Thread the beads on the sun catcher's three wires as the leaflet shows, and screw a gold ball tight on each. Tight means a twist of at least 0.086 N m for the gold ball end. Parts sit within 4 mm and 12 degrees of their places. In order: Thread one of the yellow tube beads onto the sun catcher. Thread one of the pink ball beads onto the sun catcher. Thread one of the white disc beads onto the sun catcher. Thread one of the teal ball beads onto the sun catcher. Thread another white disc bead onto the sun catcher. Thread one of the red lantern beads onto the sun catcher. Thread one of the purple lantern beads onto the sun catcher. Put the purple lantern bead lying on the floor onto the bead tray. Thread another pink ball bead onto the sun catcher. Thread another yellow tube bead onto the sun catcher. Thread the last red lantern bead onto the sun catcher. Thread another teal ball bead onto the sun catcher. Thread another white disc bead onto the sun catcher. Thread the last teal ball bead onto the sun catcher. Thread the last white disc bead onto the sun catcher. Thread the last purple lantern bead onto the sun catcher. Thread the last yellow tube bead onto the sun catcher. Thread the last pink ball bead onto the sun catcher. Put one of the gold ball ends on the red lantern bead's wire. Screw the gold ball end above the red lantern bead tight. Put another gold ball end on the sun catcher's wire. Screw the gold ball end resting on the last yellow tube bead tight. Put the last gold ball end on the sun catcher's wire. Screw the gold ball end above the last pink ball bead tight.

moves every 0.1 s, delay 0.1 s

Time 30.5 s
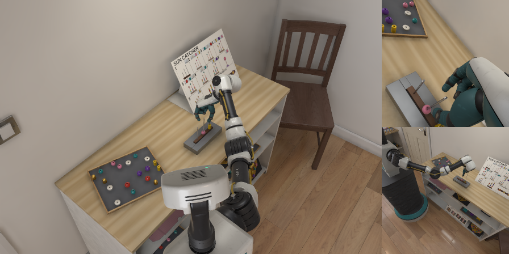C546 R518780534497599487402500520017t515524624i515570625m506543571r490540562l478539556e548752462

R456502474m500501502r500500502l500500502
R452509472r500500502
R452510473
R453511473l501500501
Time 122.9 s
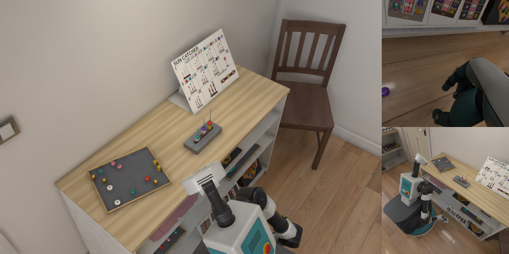C546 R582977491499598480497520598020t515522624i515571626m507543574r491540566l479539560e615865433

R497504495496497503500
R496505495496497503500
R496505494496496504500
R494506494496496505500
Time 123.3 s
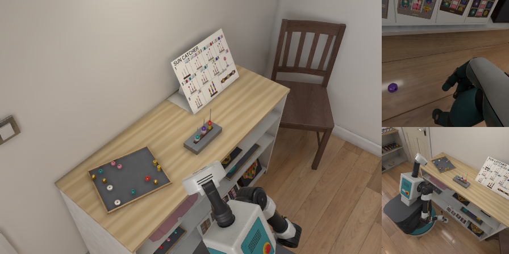C546 R580979490496597475492525597020t515522624i515571626m507543574r491540566l479539560e614866434

R493506494496495506500
R492506494496495506500
R491505495497495507500
R491504496498496507500
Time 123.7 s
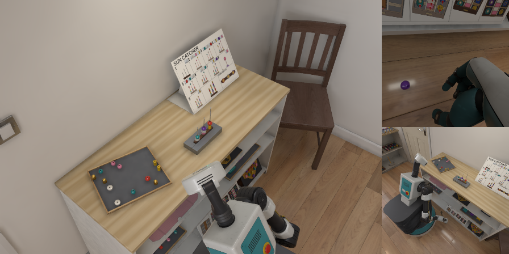C546 R577982487490595469484529594020t515522624i515571626m507543574r491540566l479539560e612868435

R489504497499496508500
R489504497501496508500
R488504498502496508500
R488503499503497508500
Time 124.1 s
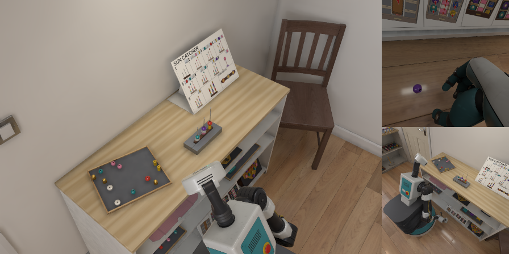C546 R572984486482593467475528593020t515522624i515571626m507543574r491540566l479539560e610869436

R487502502504497508500
R489502502505498508500
R488502504507499507500
R488502505508500506500
